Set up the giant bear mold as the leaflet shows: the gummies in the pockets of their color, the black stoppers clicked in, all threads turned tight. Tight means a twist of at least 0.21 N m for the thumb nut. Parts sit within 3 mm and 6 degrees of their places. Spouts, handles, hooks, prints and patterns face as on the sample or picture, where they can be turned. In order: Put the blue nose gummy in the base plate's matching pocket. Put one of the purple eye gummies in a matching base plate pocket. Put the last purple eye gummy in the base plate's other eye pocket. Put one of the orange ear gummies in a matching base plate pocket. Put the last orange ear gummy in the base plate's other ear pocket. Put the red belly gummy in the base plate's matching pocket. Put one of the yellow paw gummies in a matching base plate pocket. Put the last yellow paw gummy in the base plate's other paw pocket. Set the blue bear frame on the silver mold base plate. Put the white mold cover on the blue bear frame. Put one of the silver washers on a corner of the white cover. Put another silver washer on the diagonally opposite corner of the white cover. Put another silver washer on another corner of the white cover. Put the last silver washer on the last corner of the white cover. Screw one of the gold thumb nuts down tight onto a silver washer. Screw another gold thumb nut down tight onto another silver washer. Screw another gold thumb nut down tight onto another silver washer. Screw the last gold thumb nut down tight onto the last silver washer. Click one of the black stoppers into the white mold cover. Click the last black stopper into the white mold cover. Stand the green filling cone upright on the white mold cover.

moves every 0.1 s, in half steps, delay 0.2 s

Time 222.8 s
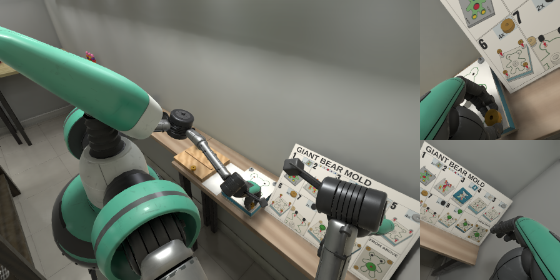C537 R561611315500600500583500555096t515488623i521606624m504606625r487607622l472604602e512626254 L532687391500600500434500425017t518469624i524436625m504437625r490457556l478458551e465624441

L500506500500524500500
L500506500500526500500
L500506500500526500500t493470487
L500506500499524501500
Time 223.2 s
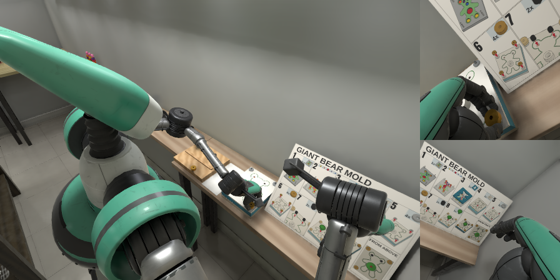C537 R561611315500600500583500555096t515488623i521606624m504606625r487607622l472604602e512626254 L532687391500600500424500434017t518469624i524436625m504437625r490457556l478458551e464623444

L500506500499516501500
hold
hold
L500506500500508500500t492469486
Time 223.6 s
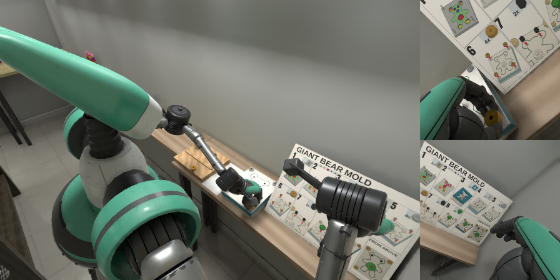C537 R561611315500600500583500555096t515488623i521606624m504606625r487607622l472604602e512626254 L532687391500600499418500443017t518469624i524436625m504437625r490457556l478458551e462622446

L500506500500514500500e497490508
L500506500500516500500
L500506500500516500500t491470486
hold
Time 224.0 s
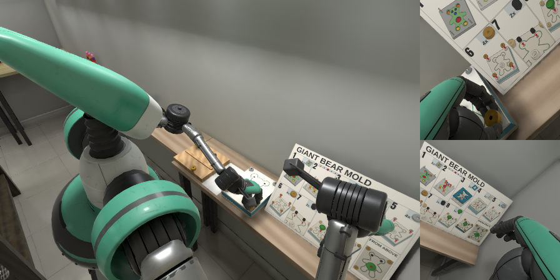C537 R561611315500600500583500555096t515488623i521606624m504606625r487607622l472604602e512626254 L532687391501600499415500448017t517469624i524436625m504437625r490457556l478458551e462621448

L500506500500506503500
hold
Lt498471488m502514494
Lt504472489m501513495
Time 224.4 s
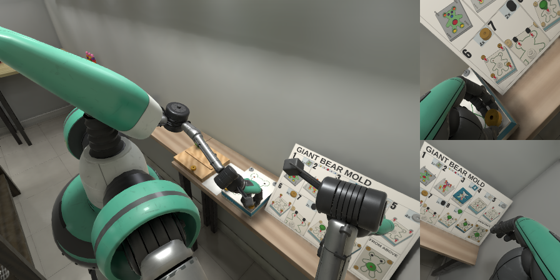C537 R561611315500600500583500555096t515488623i521606624m504606625r487607622l472604602e512626254 L532687392500600500413500451015t506468622i524437625m505439624r490457556l478458551e461620448

Lt502485496i499509498m500507498
L499504496t500499500i500499500m499500500
Lt499501500m499499500
Li500498500m499498500
Lt499501500i500498500m499498500
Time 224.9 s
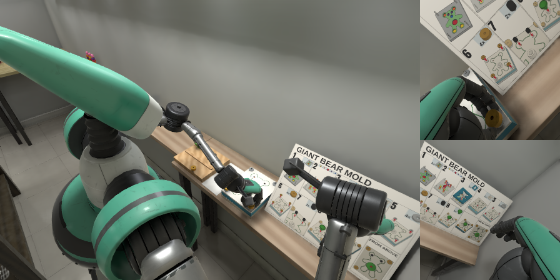C537 R561611315500600500583500555096t515488623i521606624m504606625r487607622l472604602e512626254 L532687392500600500412500452018t506469623i524435625m505437625r490457556l478458551e461620448

Lt500502500i500498500m500498500
Lt504507501i499495500m501494500r500501502l500501503
Lt507506501m501494500r500502506
Lt507505501i500498500m502495500r500501505l501502506
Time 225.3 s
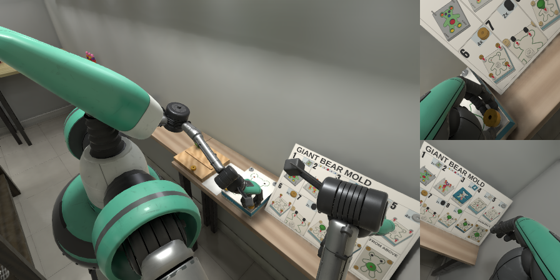C537 R561611315500600500583500555096t515488623i521606624m504606625r487607622l472604602e512626254 L532688391500600499412499452024t506472623i524432625m504434625r490457556l478458551e461621448

Lt505502501m501498500r500501503l500501504
L500488500m501500500r500500502l500500503
L500466500t502500500r500500502l500500502
L500460500r500500502
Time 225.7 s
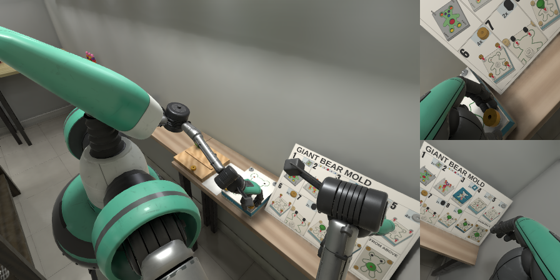C537 R561611315500600500583500555096t515488623i521606624m504606625r487607622l472604602e512626254 L532686391500600499412499452032t514477624i524430625m506429625r490459562l478460557e461620448

L500476500t501500500r500500502
Lr500500502l501500501
Lr500500502
hold
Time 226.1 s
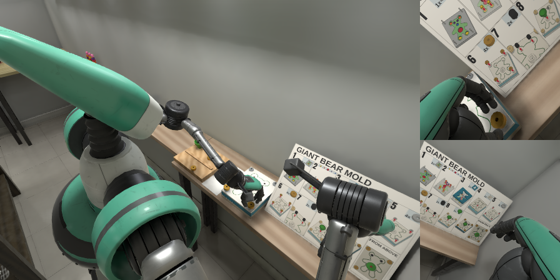C537 R561611315500600500583500555096t515488623i521606624m504606625r487607622l472604602e512626254 L532682391500600499412499452032t515477624i524430625m506429625r490459565l479460559e461618449

L500498500r500501501l500501501
hold
L500498500
L501500501
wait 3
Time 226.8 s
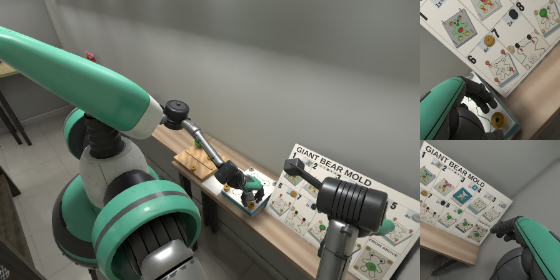C537 R561611315500600500583500555096t515488623i521606624m504606625r487607622l472604602e512626254 L532682391500600499412499452032t515477624i524430625m506429625r490460566l478461560e461618449

L489490518500490500500t500501500i500499500m500499500
L481482539500480500500
L468484563500472500500e468490534
L459494580500466500500e458492540
L452500591500464500500e449494542
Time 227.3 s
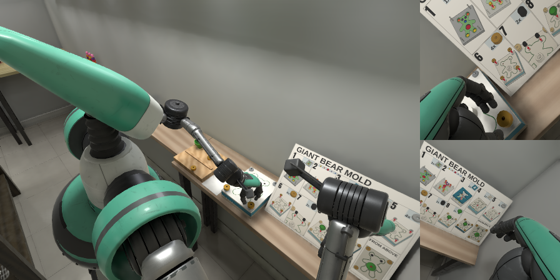C537 R561611315500600500583500555096t515488623i521606624m504606625r487607622l472604602e512626254 L530680396500600499417499445033t515478624i524429625m506429625r490460566l478461560e457618453

L451502592500462500500e447496542
L452500591500462500500
L454500589501462501500
L455500591501464501500
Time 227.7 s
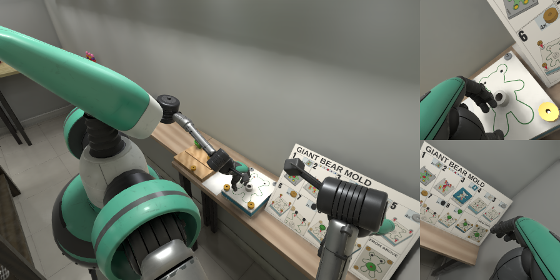C537 R561611315500600500583500555096t515488623i521606624m504606625r487607622l472604602e512626254 L519680417501600499436500423034t515478624i524429625m506429625r490460566l478461560e447617462

L454500592501464501500e443492529
L454500592500464500500e443490526
L452498591500462500500e443490524
L454500589500462500500e445494519
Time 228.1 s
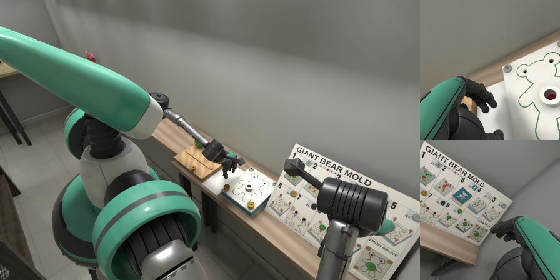C537 R561611315500600500583500555096t515488623i521606624m504606625r487607622l472604602e512626254 L511680433500600499455499411034t515478624i524429625m506429625r490460566l478461560e435616468

L455500591501462501500e445494517
L455500591501464501500e448492514
L454502589500464500500e453490510
L457512581500462500500
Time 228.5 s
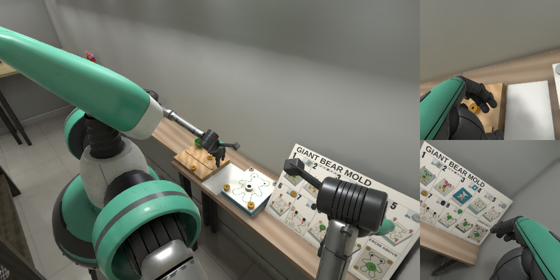C537 R561611315500600500583500555096t515488623i521606624m504606625r487607622l472604602e512626254 L502680451501600499480499402034t515478624i524429625m506429625r490460566l478461560e423614471

L463522573500462500500
L474538552501468501500
L484544530501476501500
L494532511500486500500
